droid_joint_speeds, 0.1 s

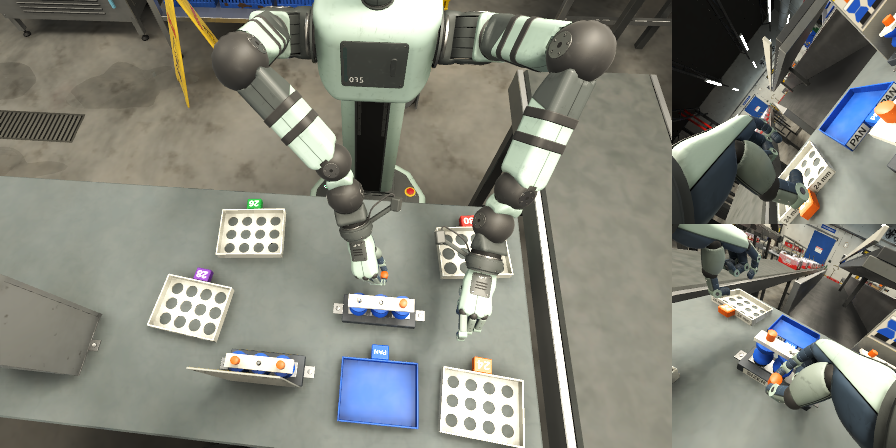R joints 124 4 44 98 24 12 15, 557 55 968, 1 43 -90, 100 -2 1, 4, tips 13 27 104, 13 51 105, 5 37 56, -9 34 51. L joints 132 22 14 99 -3 27 -31, 659 199 1007, 46 -8 -89, -87 15 -46, 29, tips 13 -11 91, 13 -67 91, 6 -37 62, -8 -34 55. Torso joints 730. Base. Camera 829 18 1771, -43 -8 -90, -10 99 -4

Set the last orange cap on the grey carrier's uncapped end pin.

[0.21, 0.18, -0.05, -0.32, 0.02, -0.53, -0.14, 1.00, 0.000, 0.000, 0.000, 0.000, 0.000, 0.000, 0.000, 0.000, 0.000, 0.000, 0.010, -0.010, 0.00, 0.00, 0.00, 0.00, 0.00, 0.00, 0.00, 0.65, 0.000, 0.000, 0.000, 0.000, 0.000, 0.000, 0.000, 0.000, 0.000, 0.000, 0.000, 0.000, 0.000, 0.000, 0.000, 0.00]
